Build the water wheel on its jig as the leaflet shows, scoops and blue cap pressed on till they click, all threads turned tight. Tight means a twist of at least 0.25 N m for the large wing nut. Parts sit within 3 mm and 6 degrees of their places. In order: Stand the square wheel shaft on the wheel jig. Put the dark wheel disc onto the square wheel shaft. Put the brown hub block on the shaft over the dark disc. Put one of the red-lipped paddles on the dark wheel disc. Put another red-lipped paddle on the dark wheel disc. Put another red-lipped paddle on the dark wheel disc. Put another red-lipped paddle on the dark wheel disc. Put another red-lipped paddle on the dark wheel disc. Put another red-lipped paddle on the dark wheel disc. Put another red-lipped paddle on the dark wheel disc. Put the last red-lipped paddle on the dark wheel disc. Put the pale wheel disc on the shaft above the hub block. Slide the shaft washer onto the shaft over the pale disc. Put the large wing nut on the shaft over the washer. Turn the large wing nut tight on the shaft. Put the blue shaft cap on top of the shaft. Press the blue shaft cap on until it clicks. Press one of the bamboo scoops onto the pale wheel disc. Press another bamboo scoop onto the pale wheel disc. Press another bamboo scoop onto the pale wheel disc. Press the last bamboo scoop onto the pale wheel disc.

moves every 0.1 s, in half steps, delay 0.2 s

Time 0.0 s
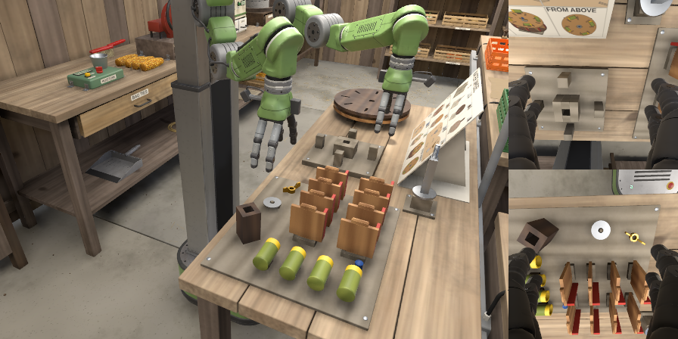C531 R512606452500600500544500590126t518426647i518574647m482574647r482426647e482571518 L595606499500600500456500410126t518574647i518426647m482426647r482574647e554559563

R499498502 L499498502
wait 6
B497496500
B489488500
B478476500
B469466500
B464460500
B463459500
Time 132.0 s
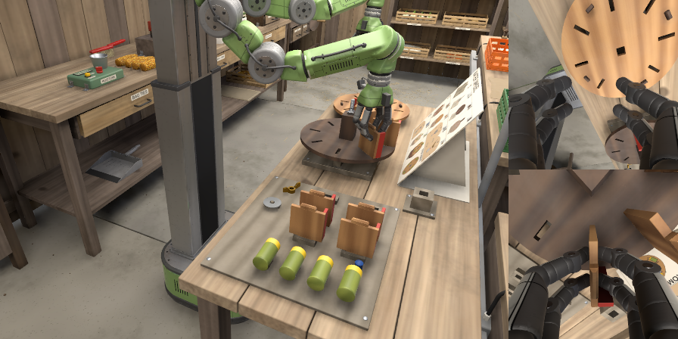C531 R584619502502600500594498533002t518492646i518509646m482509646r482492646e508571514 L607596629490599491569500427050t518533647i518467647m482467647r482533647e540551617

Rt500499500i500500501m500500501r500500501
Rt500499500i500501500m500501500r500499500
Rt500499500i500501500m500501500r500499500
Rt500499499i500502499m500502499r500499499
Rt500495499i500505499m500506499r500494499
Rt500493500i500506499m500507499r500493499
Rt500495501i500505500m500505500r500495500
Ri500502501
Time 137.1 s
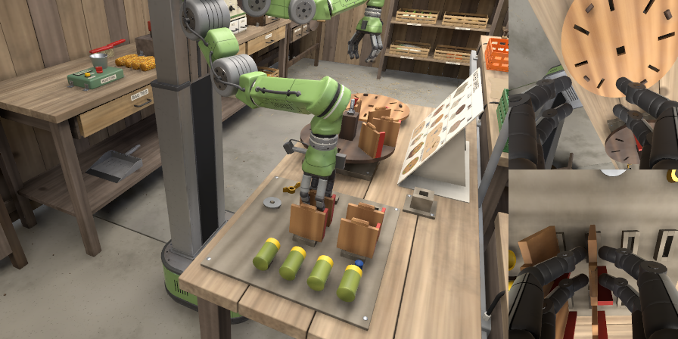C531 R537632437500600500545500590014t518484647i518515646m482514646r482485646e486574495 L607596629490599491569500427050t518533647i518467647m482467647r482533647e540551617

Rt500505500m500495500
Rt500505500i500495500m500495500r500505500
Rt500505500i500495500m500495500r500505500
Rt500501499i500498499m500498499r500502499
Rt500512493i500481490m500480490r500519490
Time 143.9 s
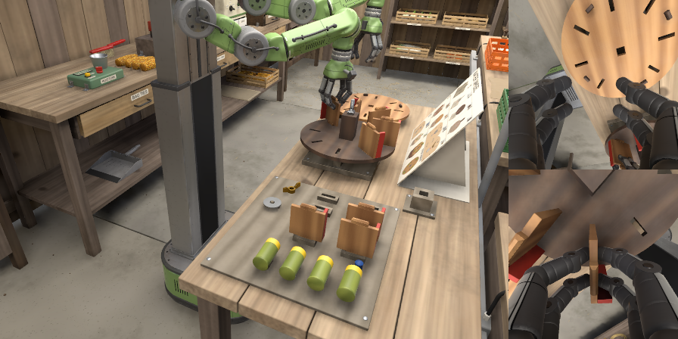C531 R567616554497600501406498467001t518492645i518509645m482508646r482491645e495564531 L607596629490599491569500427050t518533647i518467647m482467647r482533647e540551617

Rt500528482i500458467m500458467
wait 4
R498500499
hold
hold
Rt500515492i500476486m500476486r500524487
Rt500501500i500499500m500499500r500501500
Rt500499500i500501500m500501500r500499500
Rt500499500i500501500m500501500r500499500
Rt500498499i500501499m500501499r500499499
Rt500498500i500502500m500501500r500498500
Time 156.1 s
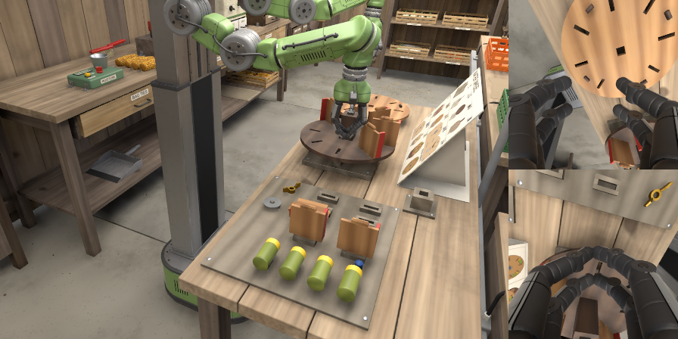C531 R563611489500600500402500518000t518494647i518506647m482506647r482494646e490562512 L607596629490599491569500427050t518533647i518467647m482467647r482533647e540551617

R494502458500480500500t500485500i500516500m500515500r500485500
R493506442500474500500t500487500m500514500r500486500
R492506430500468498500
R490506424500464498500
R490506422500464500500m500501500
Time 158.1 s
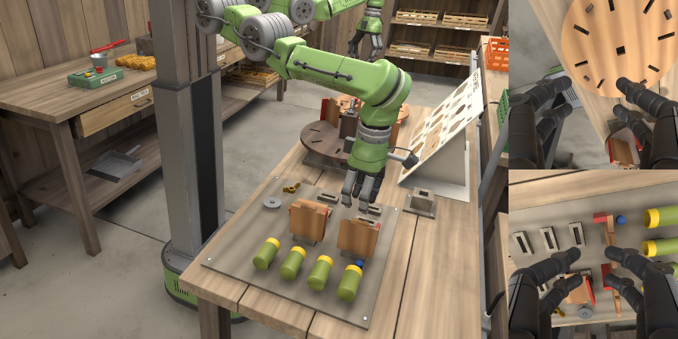C531 R557618417500600501447500416026t518479646i518521647m482521646r482479646e505546475 L607596629490599491569500427050t518533647i518467647m482467647r482533647e540551617

R496498484498492500500
R499496496
hold
hold
hold
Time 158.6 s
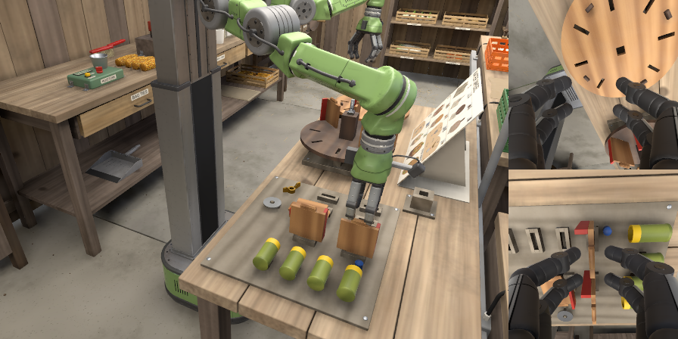C531 R556618410500600501455500411026t518479646i518521647m482521646r482479646e507541468 L607596629490599491569500427050t518533647i518467647m482467647r482533647e539551617

hold
R497514505t500504500i500496500m500496500r500504500
R497530507500498498500
R497542505t500504500m500496500
R497542503t500505498i500490496m500491497r500508497
R497540503t500501500i500499500m500499500r500501500
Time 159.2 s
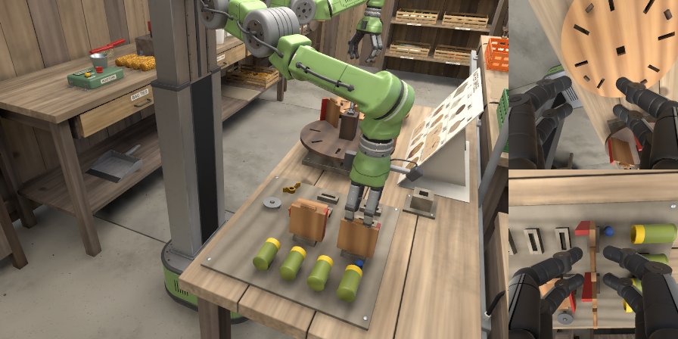C531 R556622411500600500455500410021t518482646i518518647m482518646r482481646e507542468 L607596629490599491569500427050t518533647i518467647m482467647r482533647e540551617

R498534500t500503499i500494498m500494498r500505498
R498518500t500508497i500488495m500488495r500512496
Rt500498501i500503501m500503501r500498501
R497498503i500507503m500507503r500494503
Rt500501500i500498500m500498500r500502500
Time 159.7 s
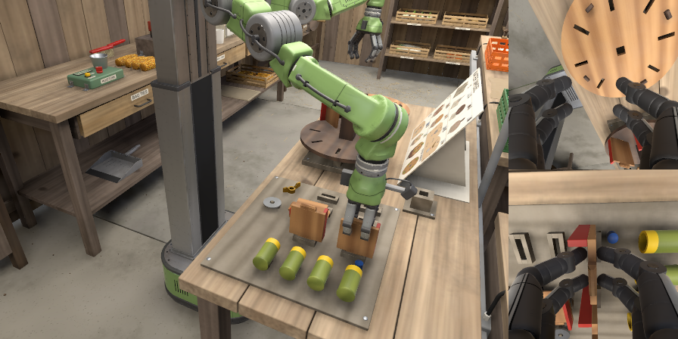C531 R556632411500600500456501410006t518488644i518509644m482510644r482489644e509543467 L607596629490599491569500427050t518533647i518467647m482467647r482533647e540551617

Rt500516493i500476489m500476489r500523489
Rt500528484i500461475m500461475r500538475
Rt500501500i500499500m500498500r500503500
Rt500512495i500483492m500482491r500520491
Rt501524487i500468479m500467478r500534478
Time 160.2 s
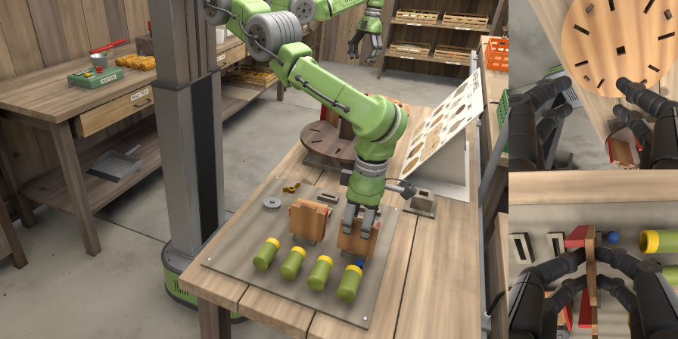C531 R556632411500600500456500410002t518489644i518507644m482508644r482490644e509544467 L607596629490599491569500427050t518533647i518467647m482467647r482533647e540551617

Rt501528482i500462472m500461471r500539471
Rt500527483
Rm500462472r500538472
hold
hold
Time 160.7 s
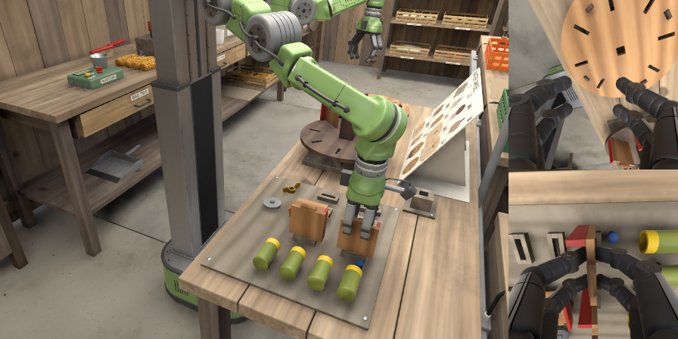C531 R556632411500600500456500410001t518490644i518507644m482508644r482491644e509544467 L607596629490599491569500427050t518533647i518467647m482467647r482533647e539551617

R499490502
R499482502
R499478502
R497476503500502500500
R497472505500506500500
R498466509500512500500
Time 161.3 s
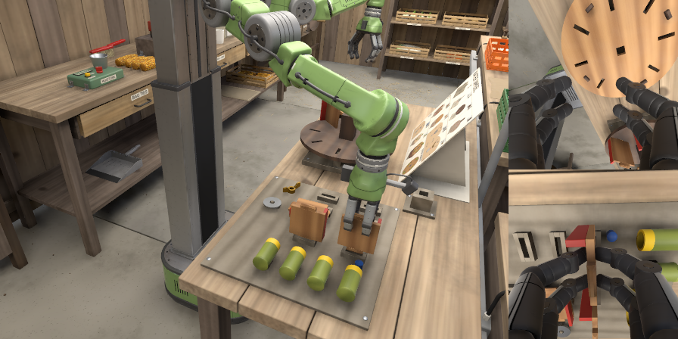C531 R556628411500600500455500411001t518490644i518507644m482508644r482491644e508544468 L607596629490599491569500427050t518533647i518467647m482467647r482533647e539551617

R499458523500520500500
R501452539500528500500
R503452557500532500500
R504458569500536502500
R506468577500536502500
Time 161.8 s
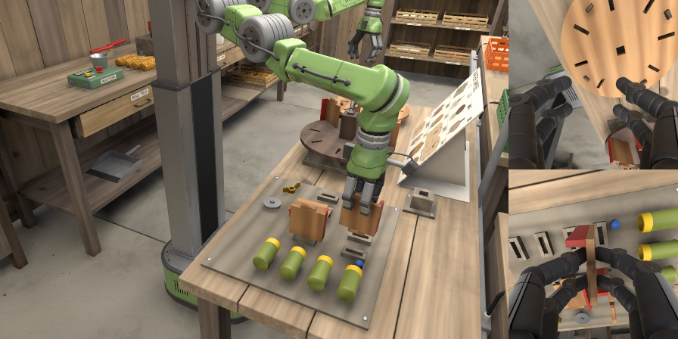C531 R556618416501600500441500420001t518490644i518507644m482508644r482491644e505546473 L607596629490599491569500427050t518533647i518467647m482467647r482533647e540551617

R506476579502536500500
R506482579502536500500
R506486579500536502500
R505490581502536501500
R505492583502536500500
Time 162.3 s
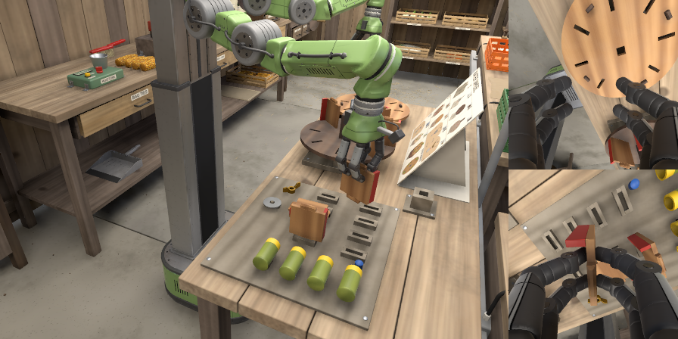C531 R558611437501600499417500444001t518490644i518507644m482508644r482491644e500552488 L607596629490599491569500427050t518533647i518467647m482467647r482533647e540551617

R505494581502536500500
R505496581500536502500
R505498581500536502500
R505498581502536500500
R504500579502536500500
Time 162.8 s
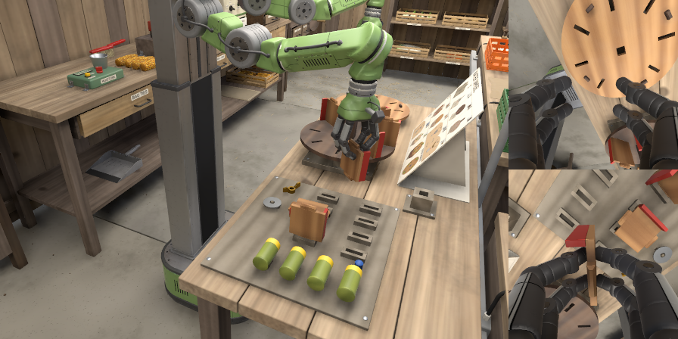C531 R560609459500600499403500475001t518490644i518507644m482508644r482491644e496557500 L607596629490599491569500427050t518533647i518467647m482467647r482533647e540551617

R504502579502536500500
R504504579502536500500
R502506580500536500500
R503508582500536500500
R504508579502536500500
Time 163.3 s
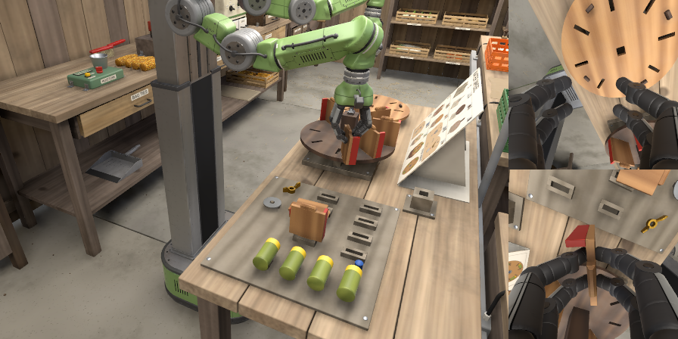C531 R562610481500600499400501509001t518490644i518507644m482508644r482491644e491561509 L607596629490599491569500427050t518533647i518467647m482467647r482533647e540551617

R503508573502534500500
R503508565502530500500
R502506551502522500500
R500504535500516500500e500500508
R498502517e501496504
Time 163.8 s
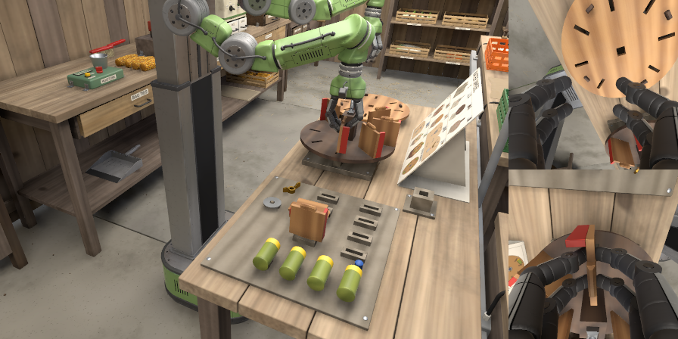C531 R563612502500600499408501540001t518490644i518507644m482508644r482491644e489566517 L607596629490599491569500427050t518533647i518467647m482467647r482533647e540551617

R497500503502502500500
hold
R498498499
hold
hold
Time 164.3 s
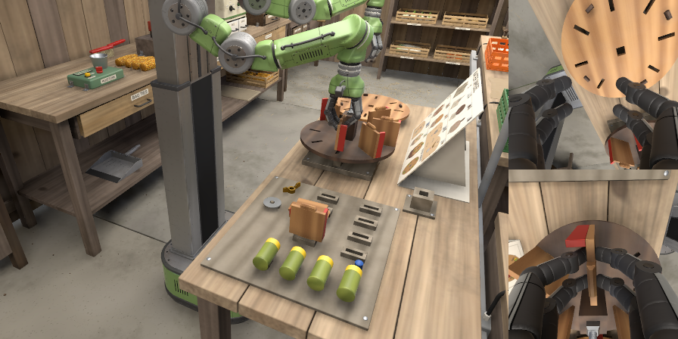C531 R563613504500600499410500543001t518490644i518507644m482508644r482491644e488565517 L607596629490599491569500427050t518533647i518467647m482467647r482533647e540551617

R498506499498502500500
R498512499498506499500
R498512499
R498510499
R498510499
R498512500
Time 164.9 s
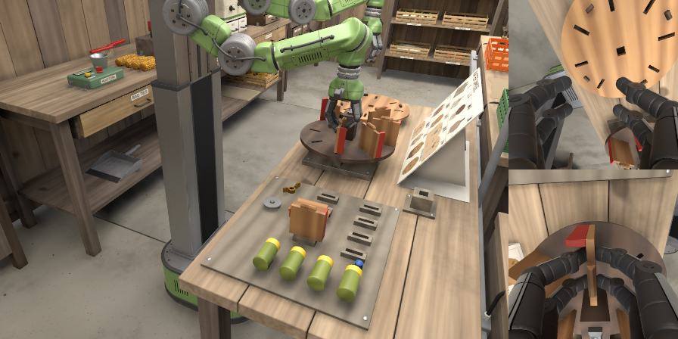C531 R563615504501600498411501546001t518490644i518507644m482508644r482491644e488567517 L607596629490599491569500427050t518533647i518467647m482467647r482533647e540551617

R498510500
R498508499
R498506499
hold
hold
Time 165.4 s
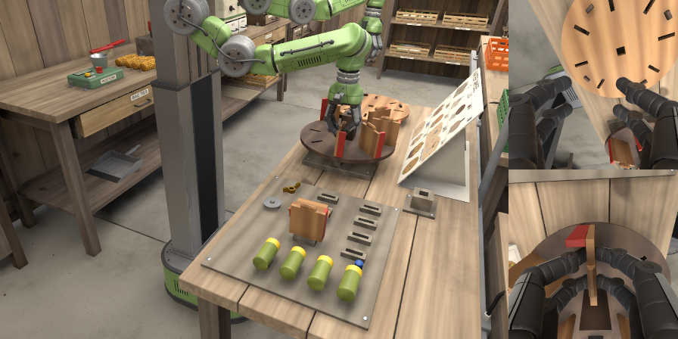C531 R563618504501600498411501546001t518490644i518507644m482508644r482491644e488568517 L607596629490599491569500427050t518533647i518467647m482467647r482533647e540551617

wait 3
R496502499
hold
hold
R498500499
hold
Rt500514493i500479488m500478488r500522488
Rt501500500i500499500m500499500r500501500
Rt500499500i500501500m500501500r500499500
Rt500499500i500501500m500501500r500499500
Rt500499500i500501500m500501500r500499500
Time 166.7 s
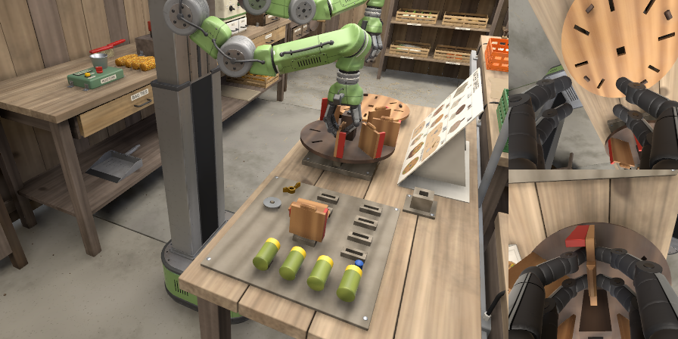C531 R563618504501600499411501546004t518489645i518509645m482510645r482490645e487568517 L607596629490599491569500427050t518533647i518467647m482467647r482533647e540551617

Rt500498500i500502500m500502500r500498500
Rt500493501i500508501m500508501r500494501
Rt500493501i500509501m500508501r500493501
Ri500507501r500494501
Rt500498501i500504501m500503501
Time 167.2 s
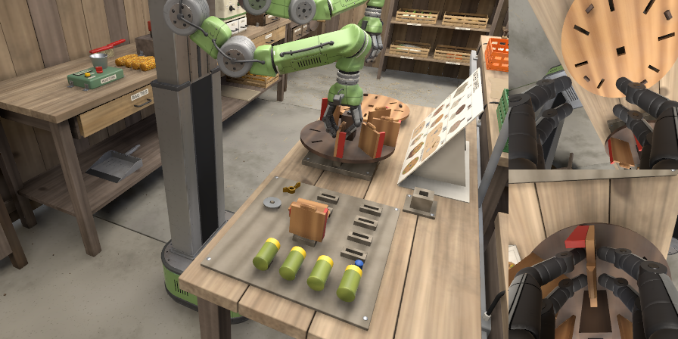C531 R563619504501600498411501546015t518483645i518514645m482515645r482485645e487568517 L607596629490599491569500427050t518533647i518467647m482467647r482533647e540551617

R498490500m500502501r500498501
R498474499
R498454499500496500500
R497436497500492500500
R493432489500486500500t500499500i500501500m500501500r500499500
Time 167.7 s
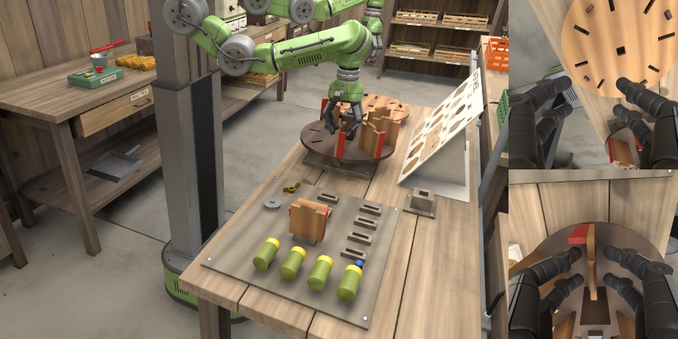C531 R563613504501600498411502545024t518480647i518520646m482520647r482480647e488566517 L607596629490599491569500427050t518533647i518467647m482467647r482533647e540551617

R486440475500478500500
R480454458500470502500
R474466442500466502500
R470478433500464500500
R467488430500462500500
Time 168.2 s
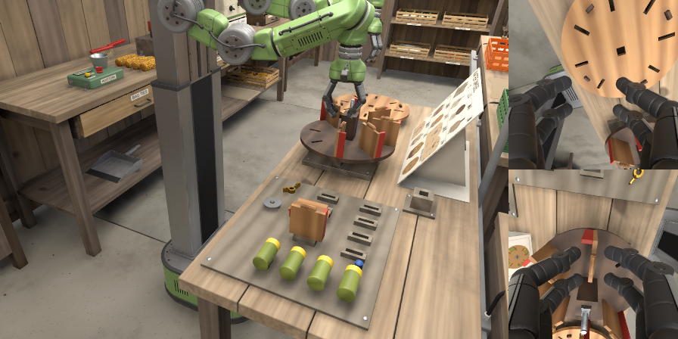C531 R561600497501600499404501527026t518479647i518520646m482521647r482479647e488559516 L607596629490599491569500427050t518533647i518467647m482467647r482533647e540551617

R467496428500462500500
R468504427500464500500
R469508429499464502500
R469510429498462500500
R469512429500462500500
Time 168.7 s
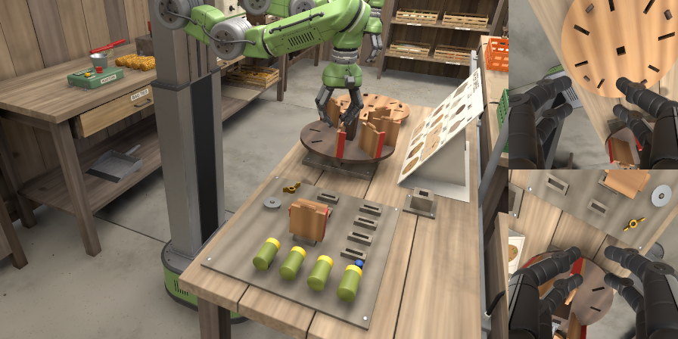C531 R553598478501600500400501493026t518479647i518521646m482521647r482479647e485555511 L607596629490599491569500427050t518533647i518467647m482467647r482533647e540551617

R467516430500464500500
R469518429498464500500
R469522431498464500500
R469522431498464500500
R469524431498462500500
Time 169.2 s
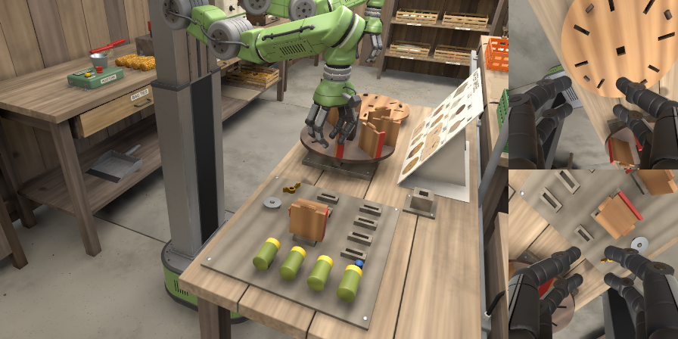C531 R545603459501600500409501459026t518479647i518521646m482521647r482479647e484554506 L607596629490599491569500427050t518533647i518467647m482467647r482533647e540551617

R469524431498462500500
R470526433500464500500
R470528435500464498500
R470530435498464499500
R473530437498464500500
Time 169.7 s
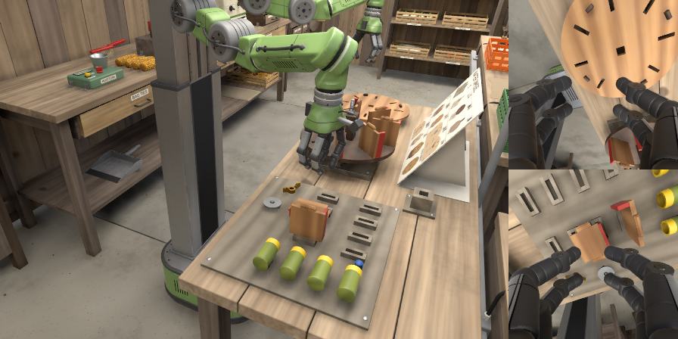C531 R537610440500600501428501430026t518479647i518521646m482521647r482479647e485553498 L607596629490599491569500427050t518533647i518467647m482467647r482533647e540551617

R474528442498466500500
R479524454498472500500
R484518467498480500500
R489510480500488498500
hold
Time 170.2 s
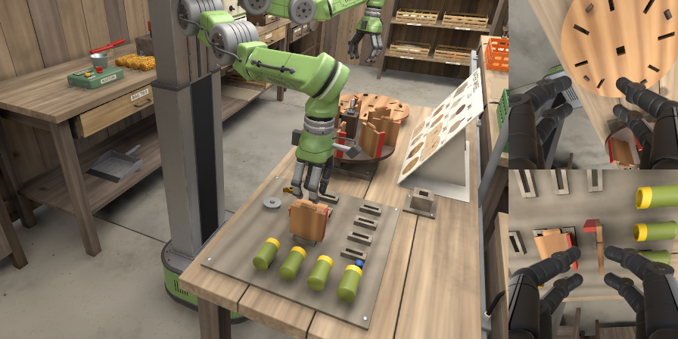C531 R531618424499600500454500411026t518479647i518521646m482521647r482479647e487553487 L607596629490599491569500427050t518533647i518467647m482467647r482533647e540551617

hold
R499498502
hold
hold
hold
hold
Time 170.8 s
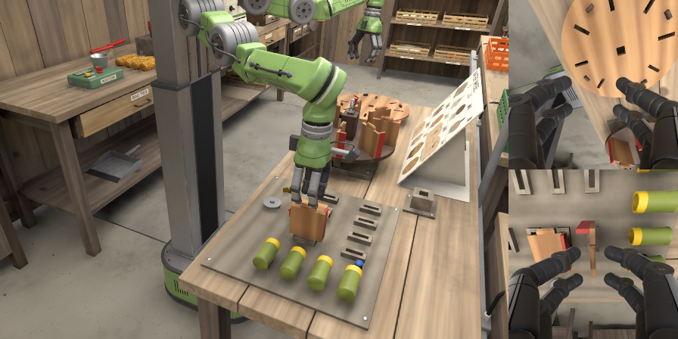C531 R530619423500600500456501410026t518479647i518521646m482521647r482479647e487553487 L607596629490599491569500427050t518533647i518467647m482467647r482533647e540551617

R499498502
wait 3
R498514500t500505500i500496500m500496500r500505500
R496532501t500508497i500489496m500488496r500512496
R497542503498500500500t500501500i500499500m500498500r500502500
R499544502t500504499i500495499m500494498r500506498
R498540500t500512496i500484494m500484493r500516493
